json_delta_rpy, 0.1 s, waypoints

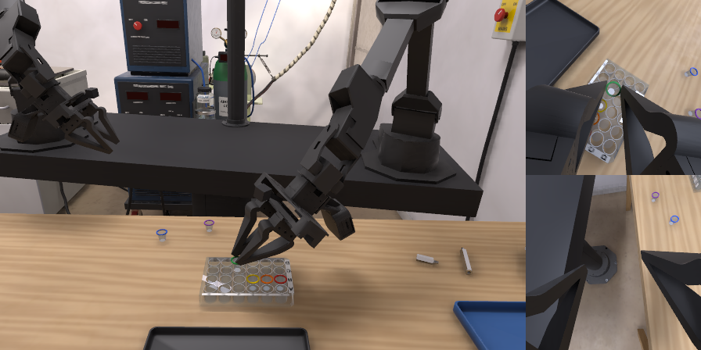R 294 -150 123, -14 62 -77, 95 29 6, 66. L 514 153 59, 32 -60 -74, -88 -48 1, 18. Camera 934 225 364, -91 -11 -40, -13 99 3

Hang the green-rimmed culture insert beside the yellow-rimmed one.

{"right": {"position": {"x": 0.1, "y": -0.1, "z": -0.3}, "rotation": {"roll": -0.1, "pitch": -0.1, "yaw": 0.0}}, "left": {"position": {"x": 0.8, "y": 0.0, "z": -1.4}, "grip": 0.25}}
